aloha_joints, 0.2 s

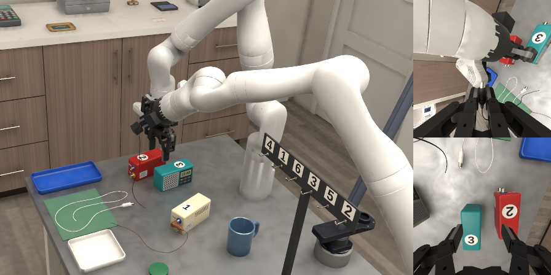R joints 7 20 42 127 -21 39 -118, 341 -466 127, 0 0 -100, 20 -98 0, 69. L joints 61 43 3 69 -40 24 -58, 409 -397 278, 17 -75 -64, -40 54 -74, 11. Camera 877 793 994, -42 -75 -51, -90 43 10
[1.059, 0.748, 0.053, 1.206, -0.694, 0.426, -1.005, 0.13, 0.120, 0.347, 0.730, 2.224, -0.372, 0.686, -2.066, 0.80]

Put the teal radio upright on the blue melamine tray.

[1.060, 0.747, 0.053, 1.207, -0.694, 0.425, -1.005, 0.00, 0.163, 0.335, 0.731, 2.291, -0.384, 0.638, -2.110, 0.80]
